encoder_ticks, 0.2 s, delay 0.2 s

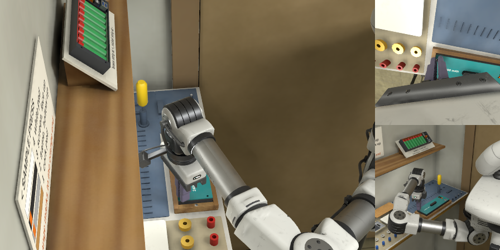R joints -37 100 76 114 75 99 -91, 644 -155 46, 0 0 -100, 21 -98 0, 6. Torso joints 477. Camera 899 635 1021, -23 -69 -68, -95 32 0
1626,3181,2910,3343,2906,3173,1014,6,477

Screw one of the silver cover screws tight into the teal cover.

1622,3191,2916,3344,2900,3161,1664,6,477
